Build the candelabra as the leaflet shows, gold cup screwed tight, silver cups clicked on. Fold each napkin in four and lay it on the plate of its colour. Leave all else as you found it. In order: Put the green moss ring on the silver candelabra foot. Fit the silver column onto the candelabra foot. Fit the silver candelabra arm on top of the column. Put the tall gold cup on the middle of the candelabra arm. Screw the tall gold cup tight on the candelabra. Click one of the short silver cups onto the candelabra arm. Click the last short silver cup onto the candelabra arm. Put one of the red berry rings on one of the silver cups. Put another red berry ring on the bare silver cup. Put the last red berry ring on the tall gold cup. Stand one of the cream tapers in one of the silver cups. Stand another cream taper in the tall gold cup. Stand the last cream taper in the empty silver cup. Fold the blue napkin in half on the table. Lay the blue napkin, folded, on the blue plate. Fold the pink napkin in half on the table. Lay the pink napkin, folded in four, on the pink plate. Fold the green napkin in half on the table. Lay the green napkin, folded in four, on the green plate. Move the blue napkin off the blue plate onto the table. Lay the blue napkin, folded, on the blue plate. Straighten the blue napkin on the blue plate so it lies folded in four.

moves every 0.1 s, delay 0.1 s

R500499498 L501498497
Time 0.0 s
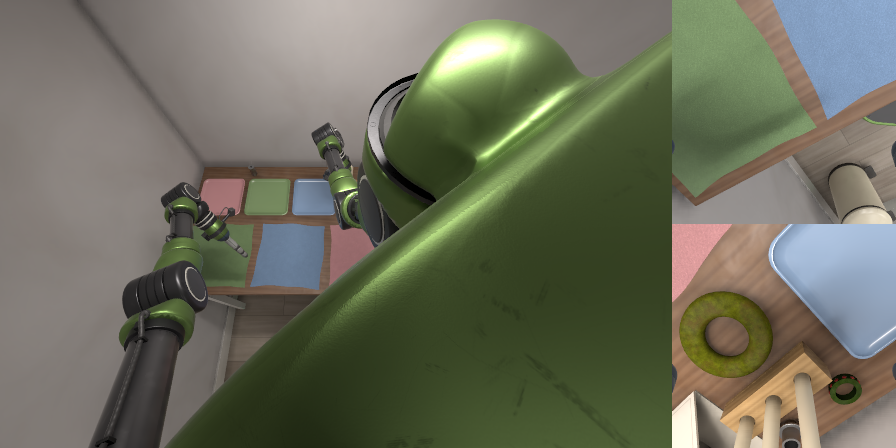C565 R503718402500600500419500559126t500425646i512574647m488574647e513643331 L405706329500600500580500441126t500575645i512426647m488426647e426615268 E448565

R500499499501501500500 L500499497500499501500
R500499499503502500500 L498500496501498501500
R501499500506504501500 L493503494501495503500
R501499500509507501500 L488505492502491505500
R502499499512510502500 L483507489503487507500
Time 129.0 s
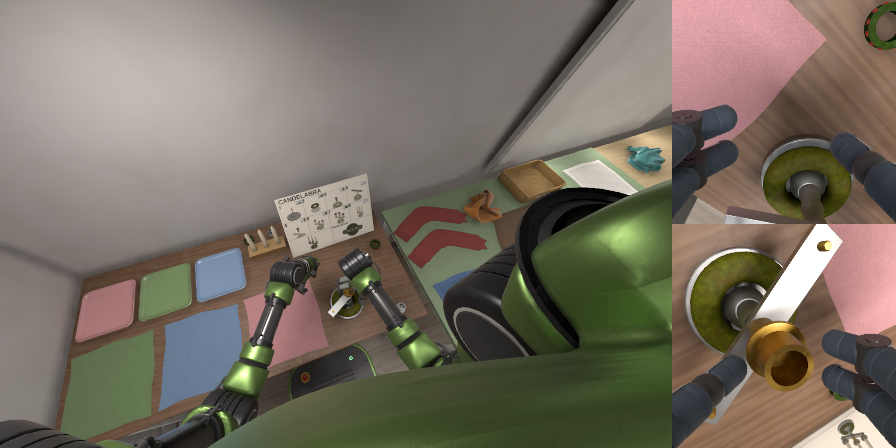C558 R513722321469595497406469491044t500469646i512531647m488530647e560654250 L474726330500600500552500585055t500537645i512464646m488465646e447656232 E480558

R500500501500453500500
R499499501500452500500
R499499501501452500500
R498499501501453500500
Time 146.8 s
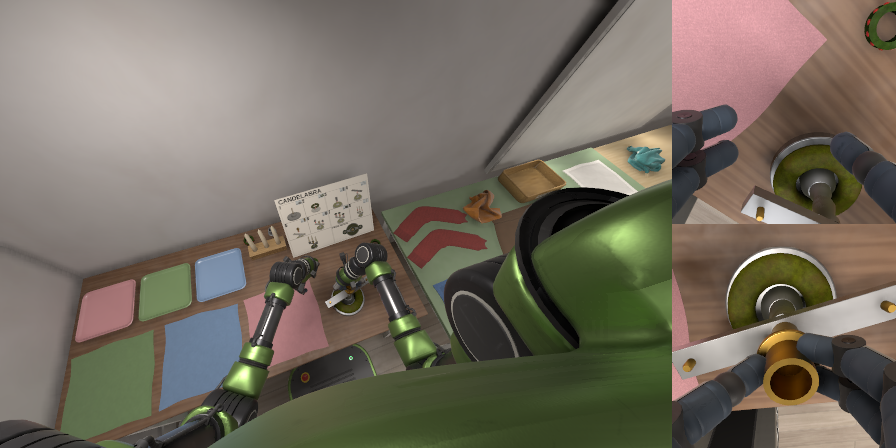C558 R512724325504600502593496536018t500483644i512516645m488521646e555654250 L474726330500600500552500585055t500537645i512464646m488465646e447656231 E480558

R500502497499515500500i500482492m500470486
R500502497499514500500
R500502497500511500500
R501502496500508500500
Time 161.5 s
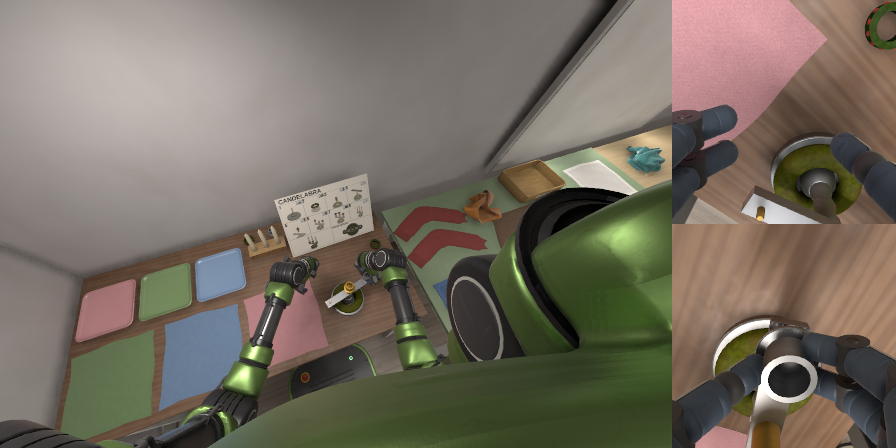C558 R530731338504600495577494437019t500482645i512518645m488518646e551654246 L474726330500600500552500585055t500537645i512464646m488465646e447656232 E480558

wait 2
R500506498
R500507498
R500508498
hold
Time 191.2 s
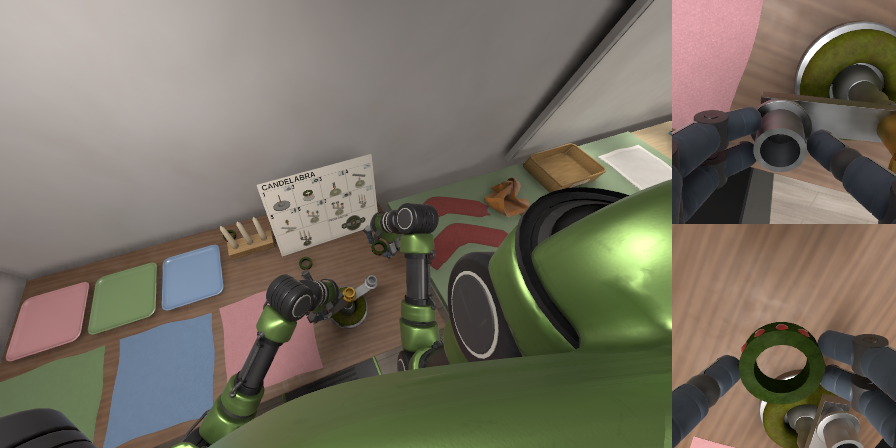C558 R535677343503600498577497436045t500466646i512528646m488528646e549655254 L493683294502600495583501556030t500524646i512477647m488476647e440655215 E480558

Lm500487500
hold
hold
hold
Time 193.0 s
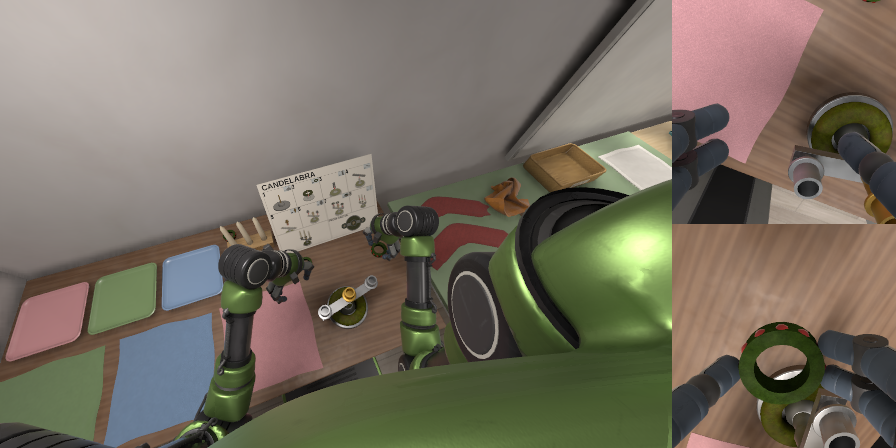C558 R535677340502600498577497436045t500466646i512528646m488528646e549655252 L469666307501600495575502566065t500542646i512460647m488459647e446656225 E480558

R493494474500500501500 L437490534501490503500
R493495473 L438490534501490503500
R493497472499500501500 L438491535501489503500
R493499472 L438492536501489502500
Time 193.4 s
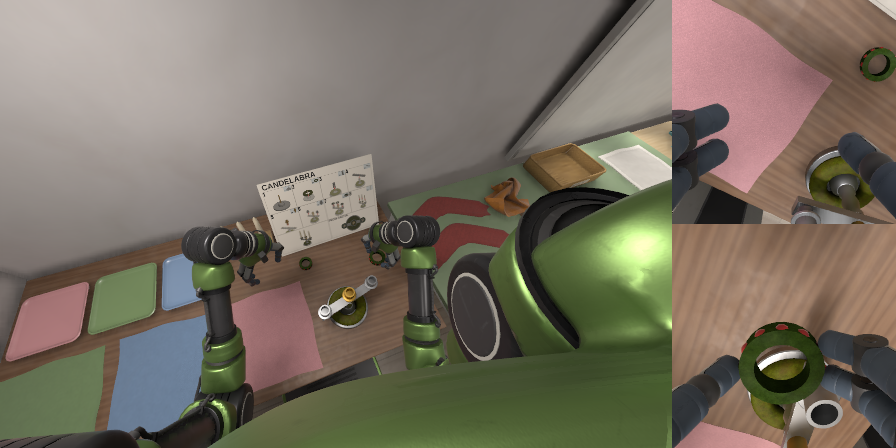C558 R533675332501600498577498436045t500466646i512528646m488528646e550653244 L448663318500600496567503574065t500542646i512460647m488459647e445656235 E480558

R492501472 L439494538501488502500
R492503472 L441496540501489502500
R493504473 L443498543501489502500
R494505475 L445501545501489501500
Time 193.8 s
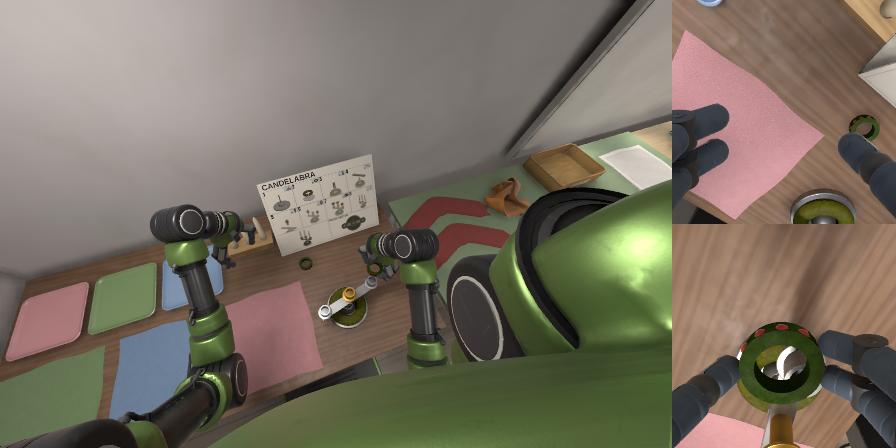C558 R530676324501600497577498436045t500466646i512528646m488528646e553650235 L428661331499600496557504582065t500542646i512460647m488459647e440653248 E480558

R495504479 L447504548501489501500
R496503485 L450507550501489501500
R498502490 L452508552501489501500
L453509553501489501500
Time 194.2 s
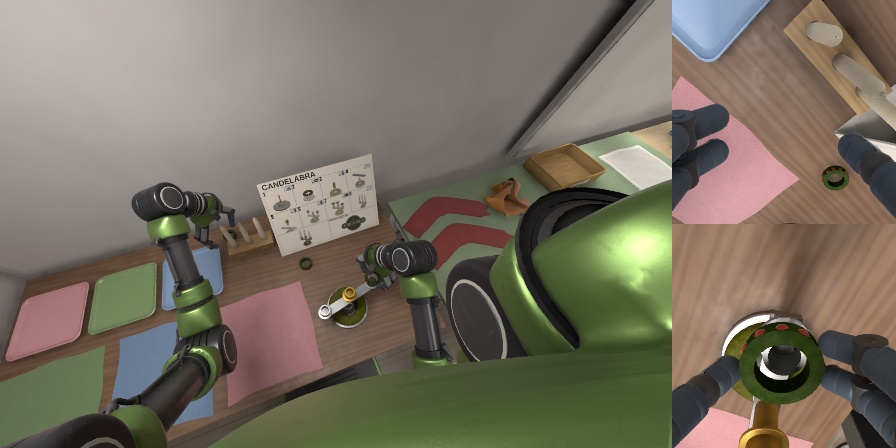C558 R529677317501600497577498436045t500466646i512528646m488528646e556647227 L411663346499600496546504589065t500542646i512460647m488459647e432648261 E480558

L453512552501489501500
L456517551501488501500
L463529546501490501500
L475544537501493501500
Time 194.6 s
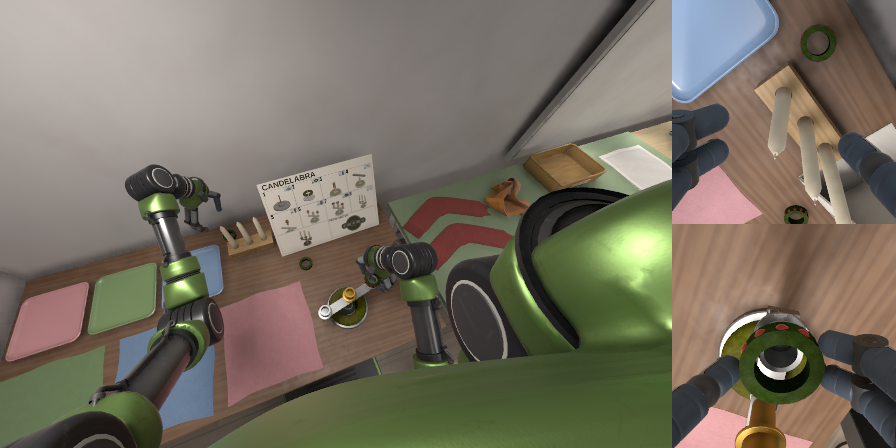C558 R529677316501600497577498436045t500466646i512528646m488528646e557646225 L395668363500600496534504594065t500542646i512459647m488459647e425641273 E480558

L487554527
L496557517
L501549511
L503538506
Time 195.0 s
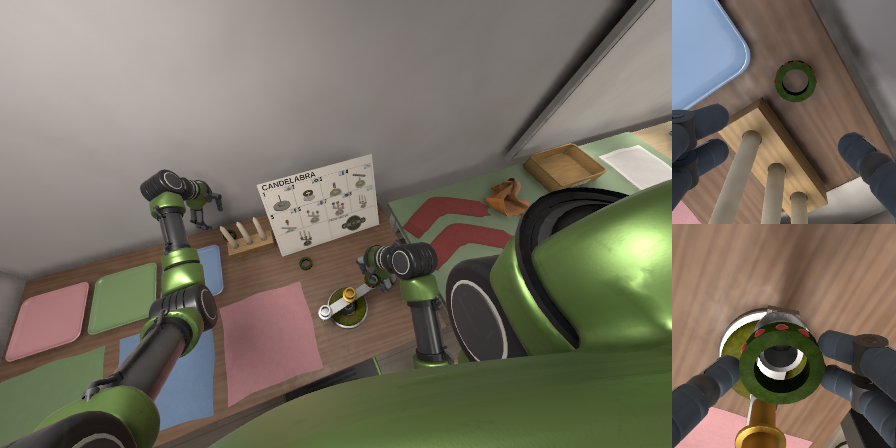C558 R529677316501600497577498436045t500466646i512528646m488528646e557646225 L390684372499600496530504595065t500542646i512459647m488459647e421636279 E480558

L503524504
hold
L501505500
hold
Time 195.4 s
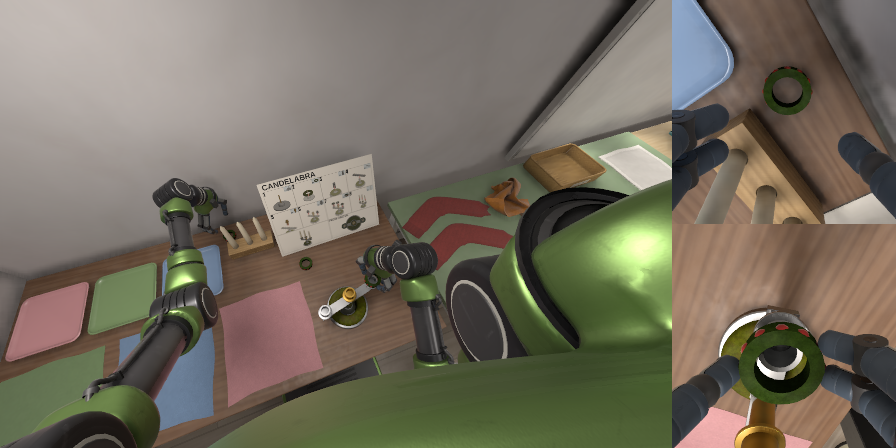C558 R529677316501600497577498436045t500466646i512528646m488528646e557646225 L390692373499600496530504595065t500542646i512459647m488459647e422635280 E480558

hold
hold
R500500500 L500501499
R500501500 L500504499500501500500
R500503500 L500510499
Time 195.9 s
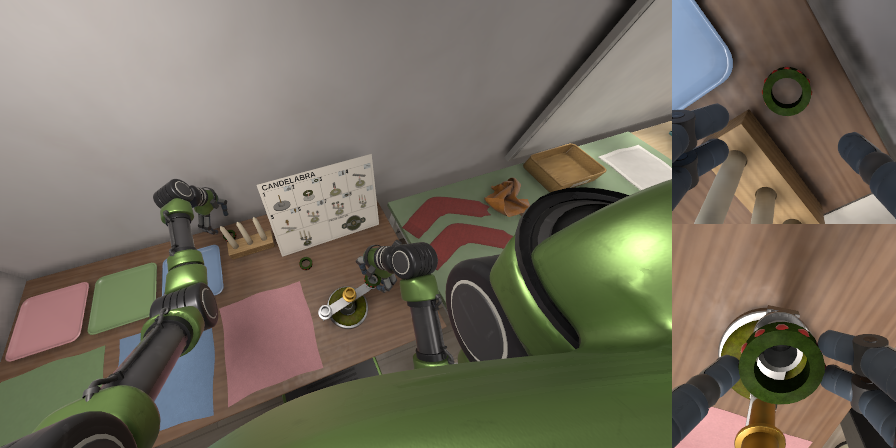C558 R529677316501600497577498436045t500466646i512528646m488528646e557646225 L390693373499600497530504595065t500542646i512459647m488459647e422635280 E480558

R500505500 L500516499500502500500
R501506499 L501522498500503500500
R501508499 L500526498500503500500
R501508499 L500528498500503500500
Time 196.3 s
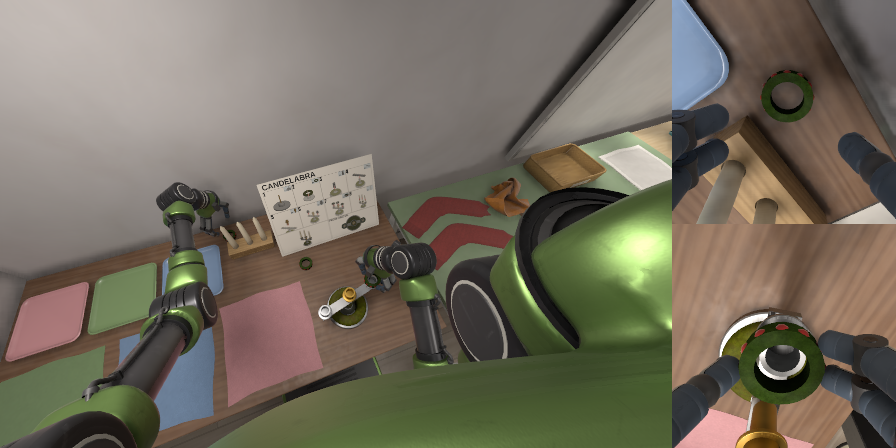C558 R529679317501600497577498436045t500466646i512528646m488528646e557646225 L390697373499600496532504595065t500542646i512459647m488459647e421635280 E480558

R500508499 L500529499
R500508499 L500529499501502500500
R500509499 L501528499
R501508499 L501526498
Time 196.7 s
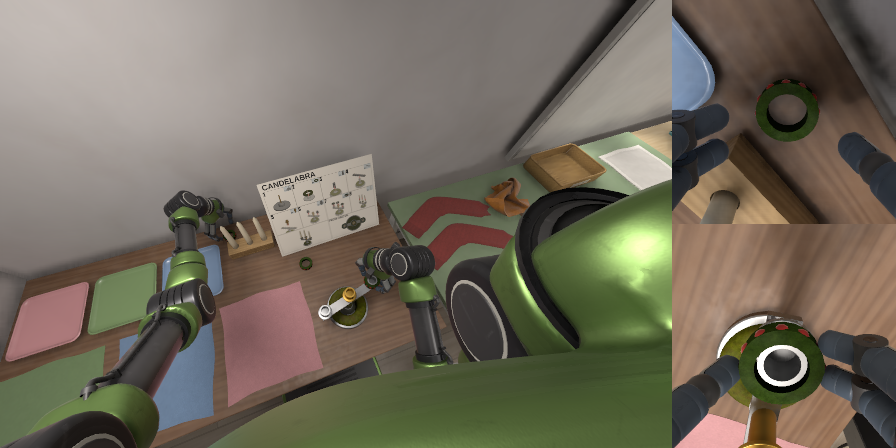C558 R529682317501600497577497436045t500466646i512528646m488528646e557645224 L390707373499600496535504594065t500542646i512459647m488459647e420634282 E480558

R501507500 L501523499
R501505500 L500518499
R500504499 L500512499
R500502499
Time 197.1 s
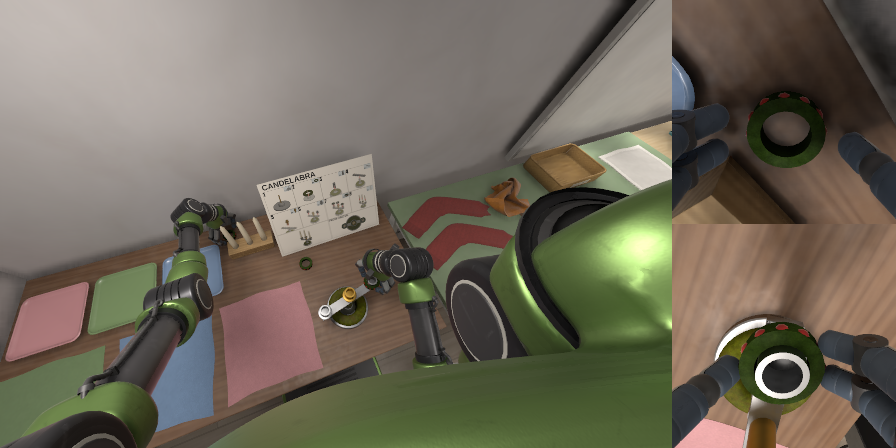C558 R529684317501600497577497436045t500466646i512528646m488528646e557645224 L390715373499600497535504593065t500542646i512459647m488459647e419631284 E480558

L500502499
hold
Li500499500
hold
Li500498500
Rt500506499i500496499m500496499 Lt500495500i500505500m500505500
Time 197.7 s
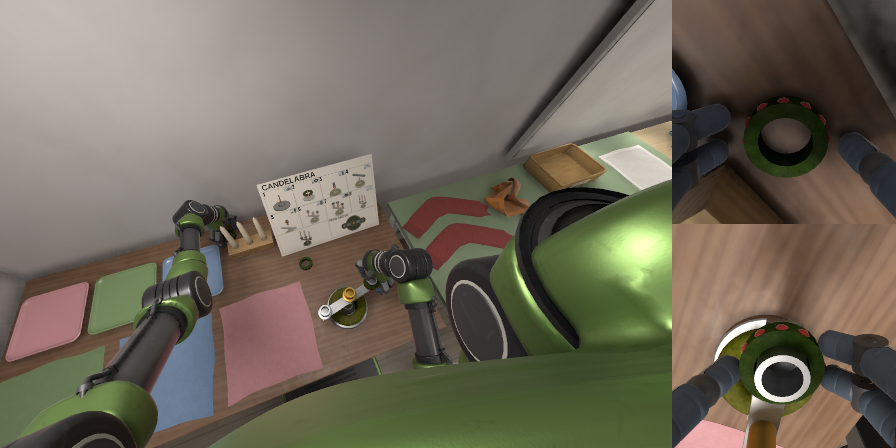C558 R529685317501600497577498436045t500466646i512528646m488528646e557645223 L390717373499600497535504594065t500542646i512460647m488459647e419631285 E480558

Rt500499500i500499500m500499500
Rt500498500i500501500m500502500 L500499499500500500500t500495500m500505500
Rt500497500i500503500m500503500 L501499499t500495500i500505500m500505500
Rt500497500i500504500m500504500 Lt500495500i500505500m500505500
Rt500493500i500510500m500510500 Lt500495500i500505500m500505500
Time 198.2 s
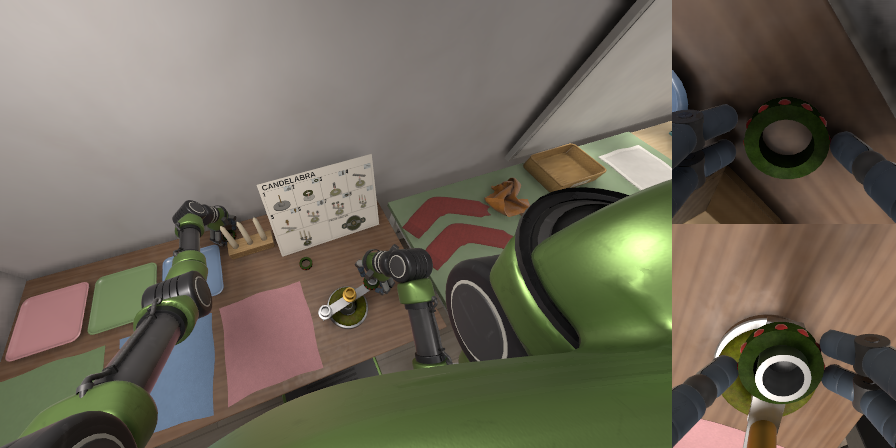C558 R529685317501600497577498436049t500464646i512529646m488530646e557645223 L390717373499600497535504594056t500537646i512464647m488464647e419631285 E480558

Rt500493500i500511500m500511500 Lt500495500i500505500m500505500
Rt500495500 Lt500499500i500501500m500505500
Lt500499500m500501500
Lt500495499i500504499m500503499
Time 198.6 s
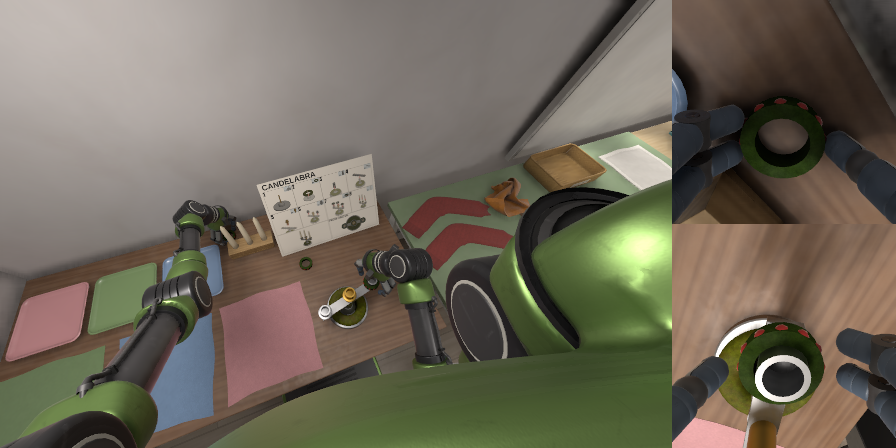C558 R529685317501600497577498436066t500457646i512540646m488540646e557645223 L390717373499600497535504594047t500533646i512468647m488469647e419631285 E480558

Lt500490497i500507498m500506498
Lt500487497i500509498m500508498
Li500509498
Lm500509499
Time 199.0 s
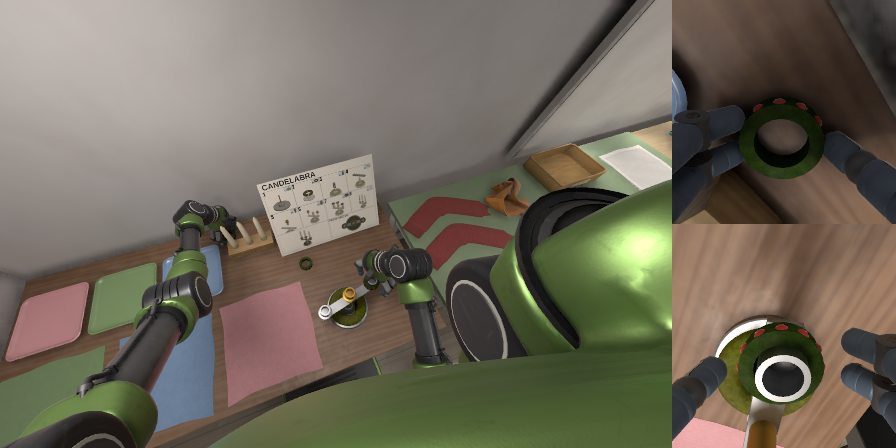C558 R529685317501600497577498436068t500457646i512542646m488542646e557645223 L390717373499600497535504594045t500531645i512469646m488469646e419631285 E480558

Li500510498
hold
hold
R500498499 L500497499
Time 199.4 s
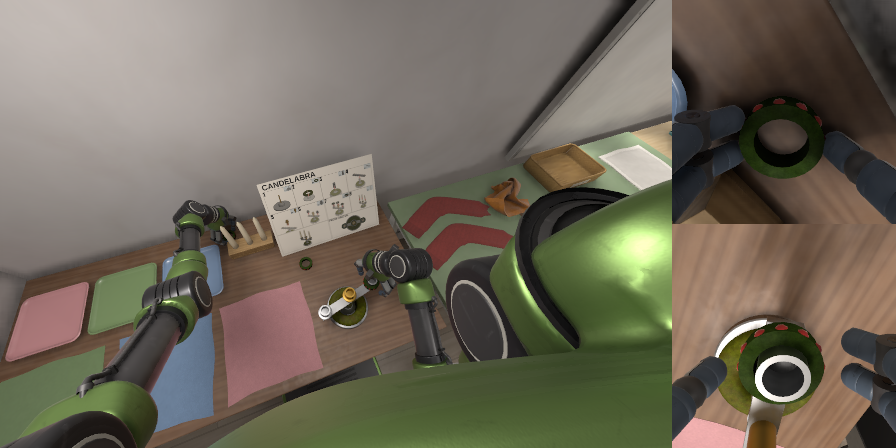C558 R529685317501600497577498436068t500457646i512542646m488542646e557645223 L390717373499600497535504594045t500531645i512469646m488469647e419631285 E480558

R500493499e500494500 L500493499e499492502
R501486499e500487500 L500486499e499485502
R501479499e499479500 L500478499e500477502
R501472499e499475501 L501471499e500475500
